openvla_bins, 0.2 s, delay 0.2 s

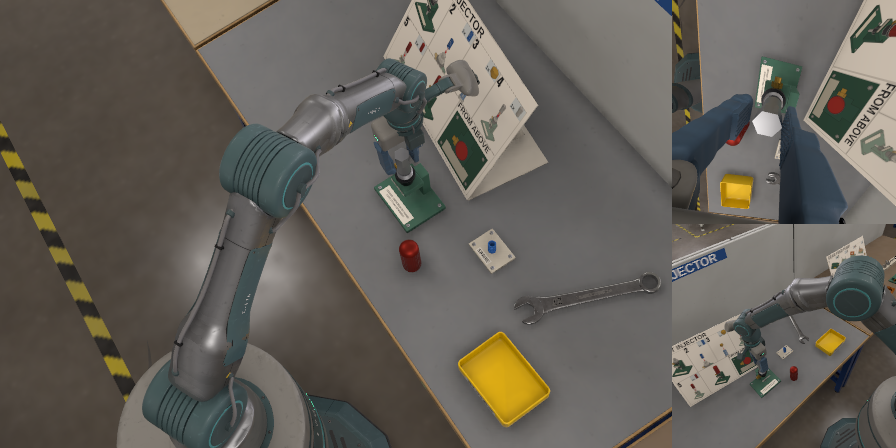R 146 -136 1699, 16 40 90, 87 -49 6, 40. Base. Camera 1680, -16 -41 -90

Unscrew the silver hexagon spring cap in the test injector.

126 129 128 131 136 148 47 128 128 128
